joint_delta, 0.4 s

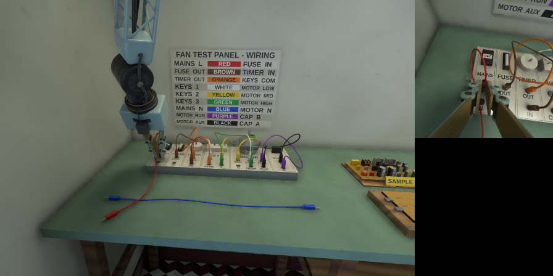R joints 45 58 98 93 -21 -53, 599 -737 67, 0 -50 -87, -100 0 0, 11. Torso joints 241. Base. Camera 361 2 416, 8 -93 -36, -100 -8 1

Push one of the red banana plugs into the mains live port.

R500500499504500496515 B500500500
